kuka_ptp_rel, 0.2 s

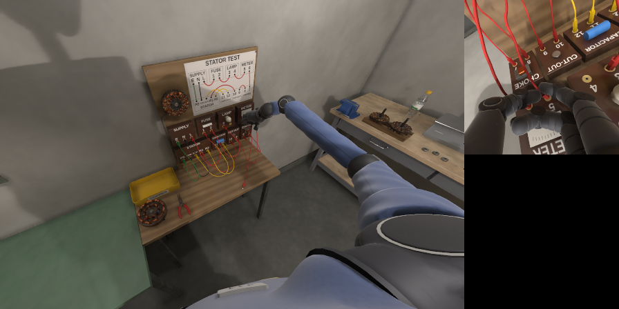R joints 39 48 -31 89 -51 -34 18, 987 -439 278, 70 12 -70, 21 91 36, 0, tips 0 -12 167, 15 4 172, -15 -25 120. Torso joints 933. Base. Head -20 45. Camera 134 -36 931, 66 -23 -72, -34 -94 0

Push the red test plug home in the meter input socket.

; hold
